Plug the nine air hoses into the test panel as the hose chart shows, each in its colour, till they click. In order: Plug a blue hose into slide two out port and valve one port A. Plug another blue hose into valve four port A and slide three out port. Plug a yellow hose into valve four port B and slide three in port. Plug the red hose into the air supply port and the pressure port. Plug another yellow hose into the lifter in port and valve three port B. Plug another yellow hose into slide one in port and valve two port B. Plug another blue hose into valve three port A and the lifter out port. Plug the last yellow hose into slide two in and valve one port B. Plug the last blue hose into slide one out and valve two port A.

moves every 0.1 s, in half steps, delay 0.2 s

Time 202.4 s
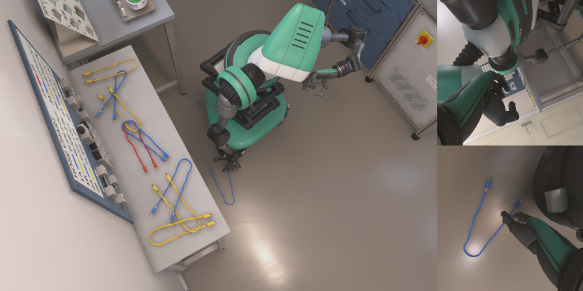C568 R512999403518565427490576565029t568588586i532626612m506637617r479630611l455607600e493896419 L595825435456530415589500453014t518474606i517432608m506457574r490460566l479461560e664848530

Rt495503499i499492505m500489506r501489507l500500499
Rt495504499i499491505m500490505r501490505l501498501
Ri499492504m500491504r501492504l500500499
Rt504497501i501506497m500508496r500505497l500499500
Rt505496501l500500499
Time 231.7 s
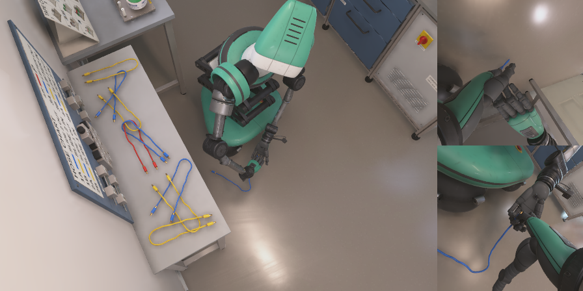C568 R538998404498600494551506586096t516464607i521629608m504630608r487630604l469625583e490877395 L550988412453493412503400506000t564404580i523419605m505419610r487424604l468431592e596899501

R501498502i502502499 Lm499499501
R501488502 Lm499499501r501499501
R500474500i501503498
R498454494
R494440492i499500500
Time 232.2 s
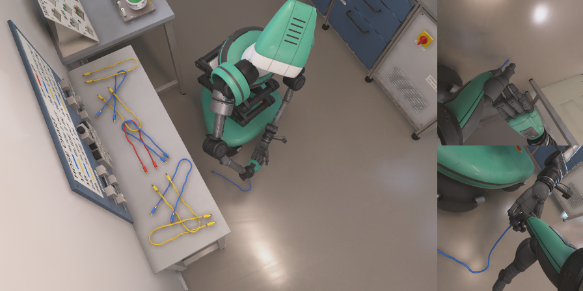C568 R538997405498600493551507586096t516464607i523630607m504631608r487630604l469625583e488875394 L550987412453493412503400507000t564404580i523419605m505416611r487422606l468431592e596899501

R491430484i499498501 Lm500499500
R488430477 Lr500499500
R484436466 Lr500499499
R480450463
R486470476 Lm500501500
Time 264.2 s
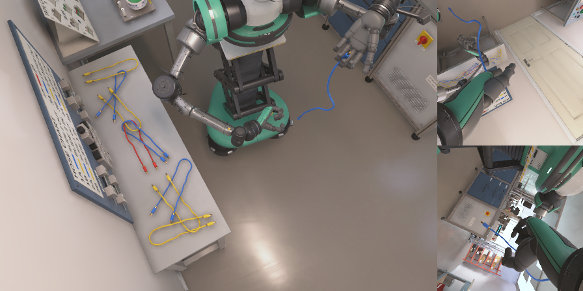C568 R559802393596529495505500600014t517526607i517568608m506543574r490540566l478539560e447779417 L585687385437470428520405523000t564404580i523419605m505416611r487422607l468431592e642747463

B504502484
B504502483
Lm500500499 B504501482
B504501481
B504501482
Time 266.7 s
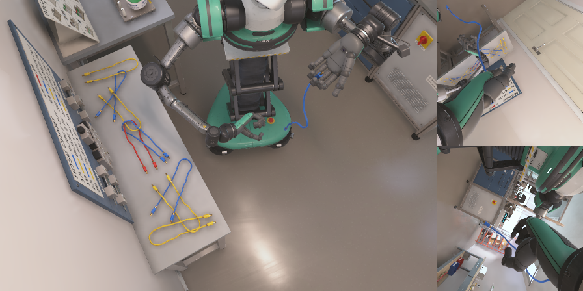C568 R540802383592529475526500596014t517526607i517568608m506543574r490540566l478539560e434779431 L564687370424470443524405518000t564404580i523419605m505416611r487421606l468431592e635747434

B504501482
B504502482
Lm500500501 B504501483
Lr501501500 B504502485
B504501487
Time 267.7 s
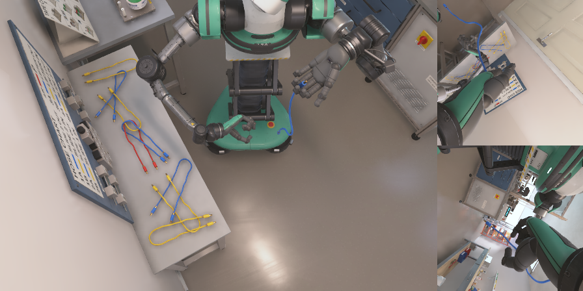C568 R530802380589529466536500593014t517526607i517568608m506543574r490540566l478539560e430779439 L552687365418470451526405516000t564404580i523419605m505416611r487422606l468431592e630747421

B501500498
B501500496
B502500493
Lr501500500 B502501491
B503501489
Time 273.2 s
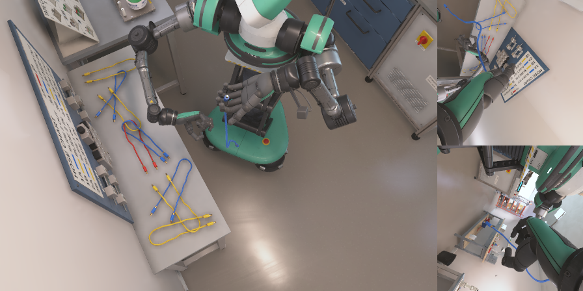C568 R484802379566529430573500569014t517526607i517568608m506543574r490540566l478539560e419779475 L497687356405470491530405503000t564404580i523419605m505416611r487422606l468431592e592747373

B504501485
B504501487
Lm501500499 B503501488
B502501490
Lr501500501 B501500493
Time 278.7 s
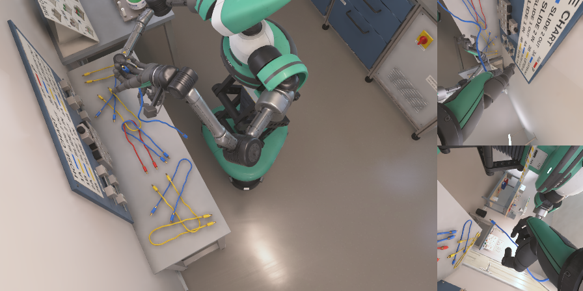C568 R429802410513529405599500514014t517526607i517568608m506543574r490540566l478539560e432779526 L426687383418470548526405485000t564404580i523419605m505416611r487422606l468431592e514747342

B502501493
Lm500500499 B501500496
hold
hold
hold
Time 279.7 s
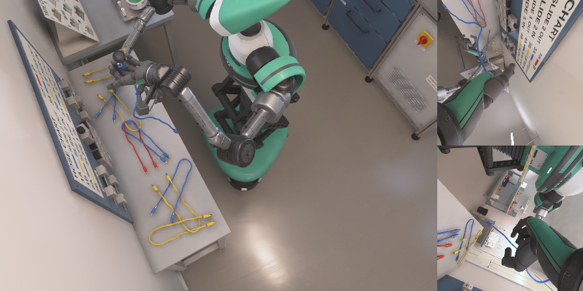C568 R427802412511529405599500511014t517526607i517568608m506543574r490540566l478539560e433779528 L424687385419469550526405484000t564404580i523419605m505416611r487422606l468431592e510747342

hold
hold
hold
hold
hold
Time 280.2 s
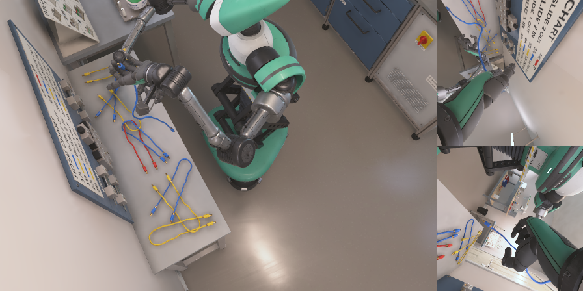C568 R427802412511529405599500511014t517526607i517568608m506543574r490540566l478539560e433779528 L424687385419469550526405484000t564404580i523419605m505416611r487422606l468431592e510747342

hold
hold
hold
hold
Lm500501499
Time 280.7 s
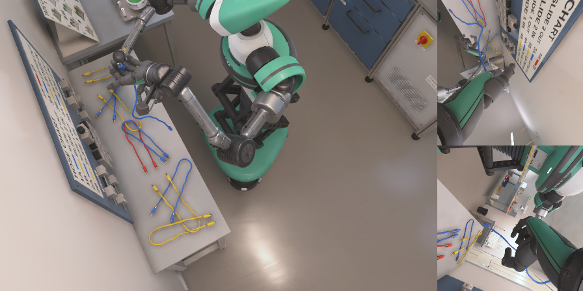C568 R427802412511529405599500511014t517526607i517568608m506543574r490540566l478539560e433779528 L424687385419469550526405484000t564404580i523419605m505416611r487422606l468431592e510747342

hold
hold
hold
hold
hold
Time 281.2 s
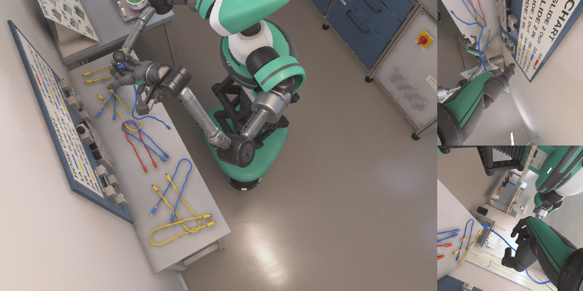C568 R427802412511529405599500511014t517526607i517568608m506543574r490540566l478539560e433779528 L424687385419469550526405484000t564404580i523419605m505416610r487422606l468431592e510747342

Lm499500501
hold
hold
hold
hold
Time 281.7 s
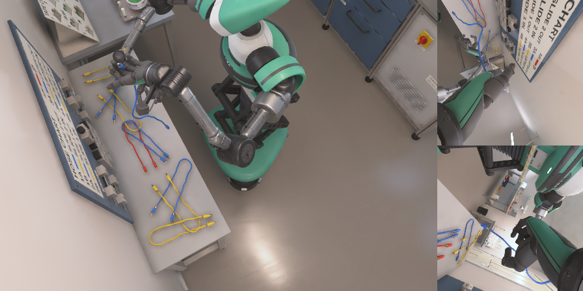C568 R427802412511529405599500511014t517526607i517568608m506543574r490540566l478539560e433779528 L424687385419469550526405484000t564404580i523419605m505416611r487422606l468431592e510747342

hold
hold
hold
hold
hold
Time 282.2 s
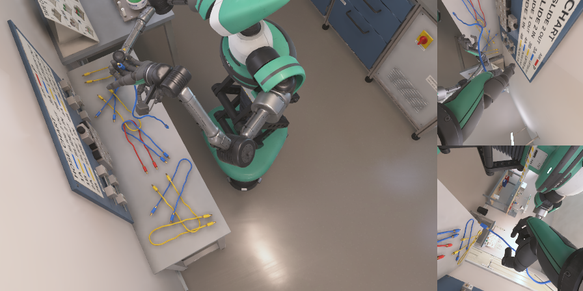C568 R427802412511529405599500511014t517526607i517568608m506543574r490540566l478539560e433779528 L424687385419469550526405484000t564404580i523419605m505416611r487422606l468431592e510747342

hold
hold
hold
Lm500500499
hold
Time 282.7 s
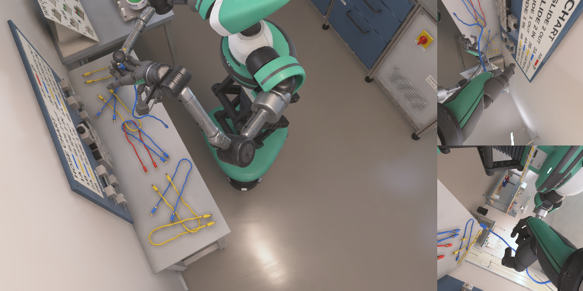C568 R427802412511529405599500511014t517526607i517568608m506543574r490540566l478539560e433779528 L424687385419469550526405484000t564404580i523419605m505416611r487422606l468431592e510747342

hold
hold
hold
Lm500500501
R502504499500498500500
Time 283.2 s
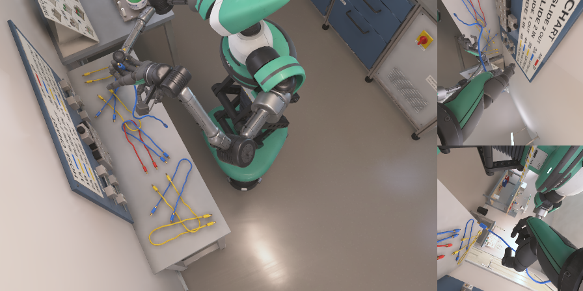C568 R427802412511529405599500511014t517526607i517568608m506543574r490540566l478539560e433779528 L424687385419469550526405484000t564404580i523419605m505416610r487422606l468431592e510747342

R513524488504490494500
R525550477508478488500
R535570464513470484500 Lm500501500
R538576461515468483500
R536562457512474487500
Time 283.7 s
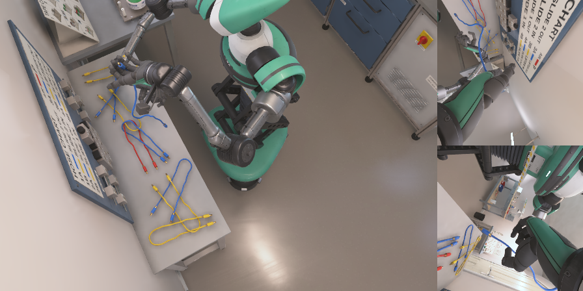C568 R432810408525532409597493524014t517526607i517568608m506543574r490540566l478539560e431783518 L424687385419470550526405484000t564404580i523419605m505416611r487422606l468431592e510747342

R532542457508482492500
R526520457503490497500
R519508462
R511500474
hold
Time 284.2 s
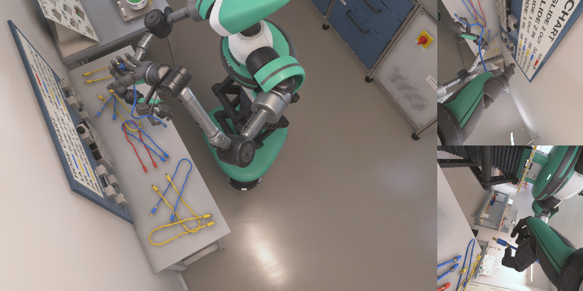C568 R440820398541535415591484537014t517526607i517568608m506543574r490540566l478539560e431788500 L424687385419469550526405484000t564404580i523419605m505416611r487422606l468431592e510747342

hold
Lm499500499
hold
hold
R500500500
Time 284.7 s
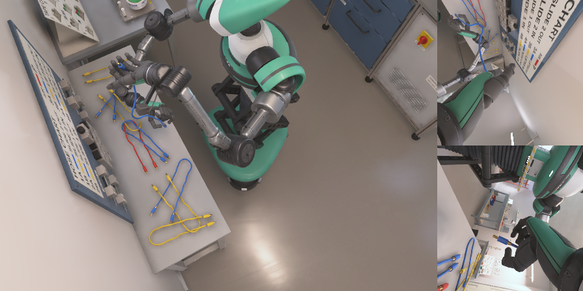C568 R440820397540535415592484537014t517526607i517568608m506543574r490540566l478539560e431788500 L424687385419469550526405484000t564404580i523419605m505416611r487422606l468431592e510747342

hold
hold
R498500501t500503500i500497500 Lm500500501
R494500502t500503499i500498499
Rt501510496i502491496m500500498r500500498l501500498
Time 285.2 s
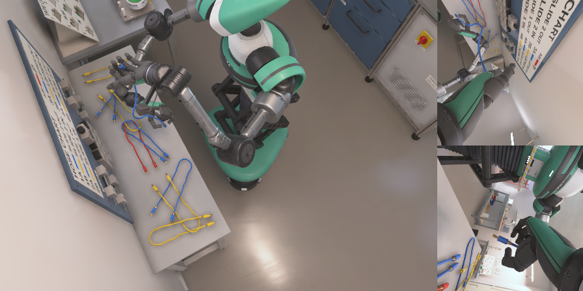C568 R440820397540535415592484537014t517527607i517567608m506543574r490540566l478539560e431788500 L424687385419469550526405484000t564404580i523419605m505416611r487422606l468431592e510747342

Rt500503500i500496500m500501500r500500501l501500500
R500500500502502499500t500501501i500497502m500500501r500500501 Lm500501500
Rt500499502i500498503r500500501l500500501
R500500500500500500500t500501501i500496501
Rt500503500i501495500
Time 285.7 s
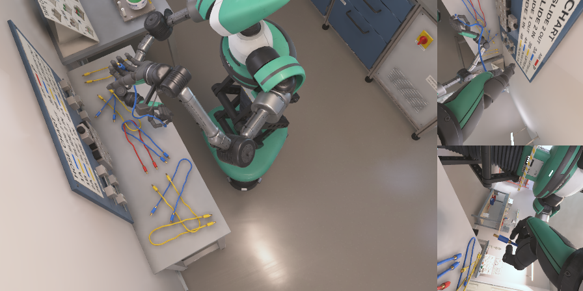C568 R439821397539536415592484536005t517532606i518561608m506543574r490540566l479539559e431788500 L424687385419469550526405484000t564404580i523419605m505416611r487422606l468431592e510747342

Rt500504500i501494500
Rt500504500i501494500
Ri500494500
Rt501503498i501495497m500500499
Rt502513492i503487491m500500497r500500497l500500498
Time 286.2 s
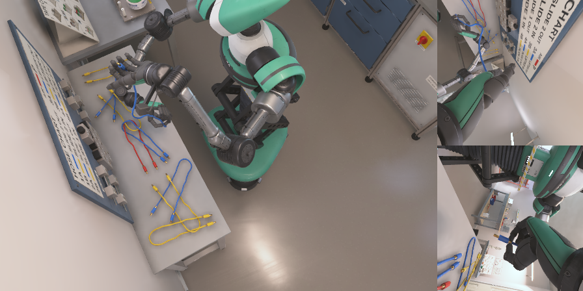C568 R439821397540535415592484536000t517535607i519554609m506543575r490540566l479539560e431788499 L424687385419469550526405484000t564404580i523419605m505416611r487422606l468431592e510747342

Rt503521486i505480484 Lm500500499
Rt503522486i505479484m500500497r500500497l501500497
Rm500500497r500500497
Rm500500497r500500497l501501497
Rm500500497r500500497
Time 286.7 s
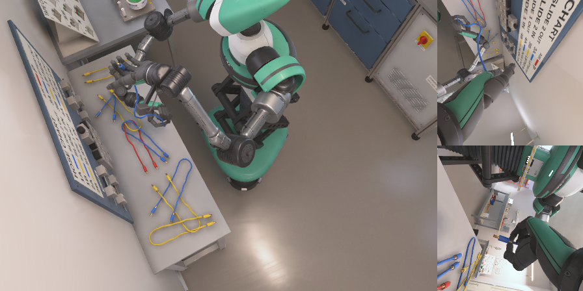C568 R439821397540535415592484536000t518537605i519552607m506543570r490540562l479539556e431788499 L424687385419469550526405484000t564404580i523419605m505416610r487422606l468431592e510747342

Rm500500497r500500497l500500498
Rm500500497l500500498 Lm499500501
Rm500500497r500501497l500500498
Rm500500497l500501498
Lm500501500
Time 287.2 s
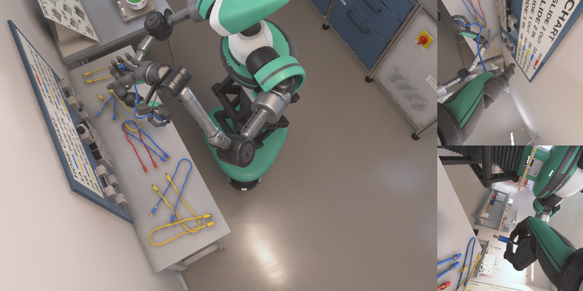C568 R439821397540535415592484536000t518537605i519552607m507544566r490540558l479540553e431788499 L424687385419469550526405484000t564404580i523419605m505416611r487422606l468431592e510747342

Rm500501498r499501499l500501499
R498482501499498509500l500501499 L506514498
R493454499498496520500m500501499r499501499 L513540490499502498500
R488422496497494534500r500502499 L523568482498504496500
R484402493495492545500 L529586477496504495500
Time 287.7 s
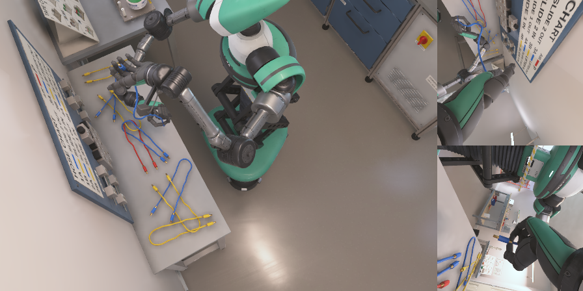C568 R438817397539537415592490538000t518537605i519552607m507545563r490542556l478542551e430786500 L425690384419470550526405484000t564404580i523419605m505416611r487422606l468431592e512750341

R482390494495490552500 L531594476496506495500
R481388495495490552500 L532596478496506495500
R481388495495490552500 L530596479498506494500
R481388495493488552500 L527596482498504494500r500499500
R482388494493488552500e492412490 L524598484496506495500
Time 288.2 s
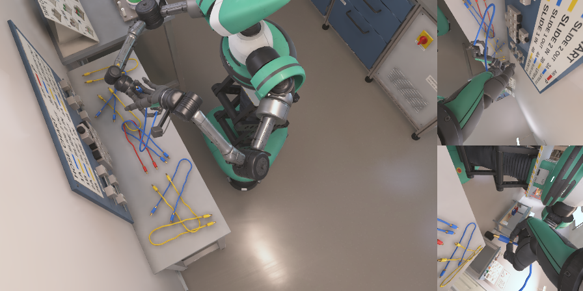C568 R433792395527548416585530544000t518537606i519552607m507545563r490543556l478542551e425768501 L433713379420474554521403486000t564404580i523419605m505416611r487422606l468431592e526766335

R481388495495490552500e497414486 L521600487496506495500
R481388495495490552500 L518598491498506494500
R481390495495490552500 L513594495498504494500
R481390497493490551500 L506592500497504497500
R479390496493490551500 L502590504497504497500r500501500
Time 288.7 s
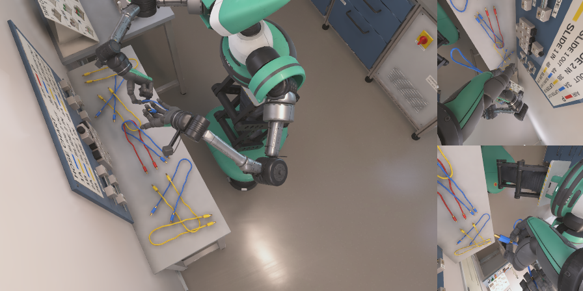C568 R427761394511553416554568549000t518537606i519552607m507545563r490543556l478542551e424747497 L438740376421479558516402488000t564404580i523419605m505416611r487421606l468431592e542778334

R481390495493490552500 L498590505497504497500
R481390495495492552500 L495588509498502494500e524532512
R481390495495492552500t502521486 L492588512498502494500
R479390496493490552500 L491586515r500499500
R479392496493490552500 L489588515497502497500
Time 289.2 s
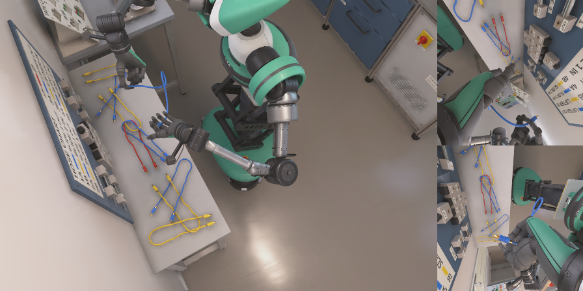C568 R421736393496550414519585549000t518537606i519552607m507545563r490543556l478542551e429730492 L437761378422483560514402489000t564404580i523419605m505416611r486423606l468431592e550786337

R481394495493490551500 L489588515497504497500
R482408494494492544500 L488578513r501498500
R486426497495494535500 L491566510498502496500
R490454498497498523500 L494544507
R496478500 L498522505
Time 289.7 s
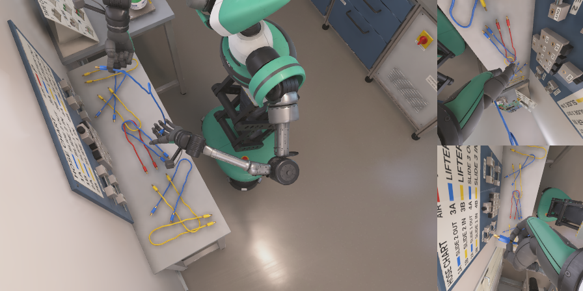C568 R416711391485542410478587544000t518537606i519552607m507545563r490543556l478542551e435717490 L434783381423485563511401491000t564404580i523419605m505415611r487423606l468431592e553792340

R498494501 Lr500497500
hold
R500498500500500500500 Lr500497500
Lm500501499
hold
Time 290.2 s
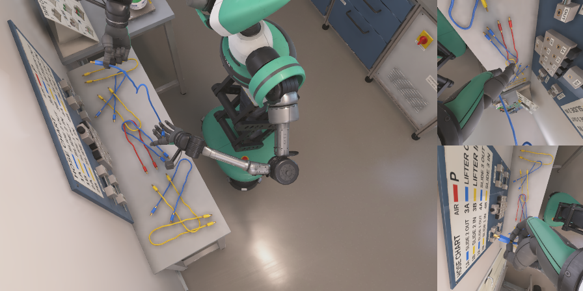C568 R415709391484541410476587544000t518537606i519552607m507545563r490543556l478542551e436716490 L434784382423486563511401491000t564404580i523419605m505416611r487422606l468431592e553793340

R501500502
Lm500501500
Lm500500501r499500500
Lt501501501i501492505m500497503r500500501
Lt502503503i504469508m500479509r499489506l499497502
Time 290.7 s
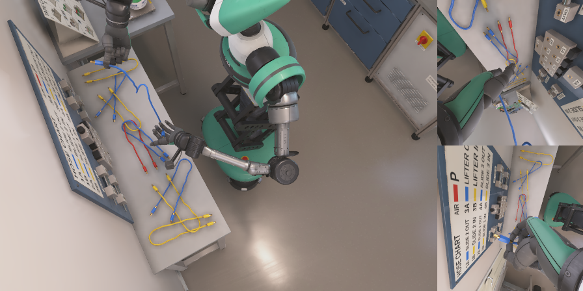C568 R415709391484541410476586544000t518537606i519552607m507545563r490543556l478542551e436716490 L434784382423486563511401491000t564404580i523419605m505416611r487422606l468431592e553793340

Lt503506505i507447497m500451504r496464508l495482507
Lt504506505i508448484m501441490r492442495l489462504
Li507469482m501454480r492449485l485455492
Lt501503502r495470482l488465483
Li502496495m500491491l493483486
